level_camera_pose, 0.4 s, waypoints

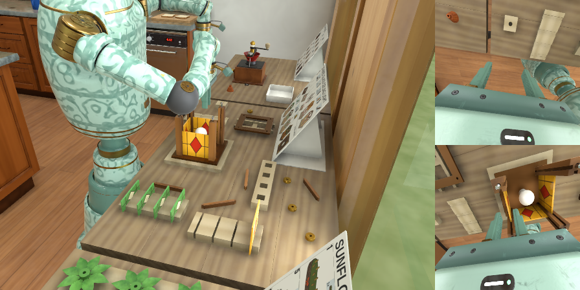R -28 487 1114, 1 100 -1, -26 0 -97, 24. L -53 427 1501, 2 100 1, -34 1 -94, 64. Base. Camera 1468, 1 51 86, 100 -3 0
R493622528501600499474500403024 L487607625502600501466501406064 B500500500

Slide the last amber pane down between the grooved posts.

R497607515500600500452500412024
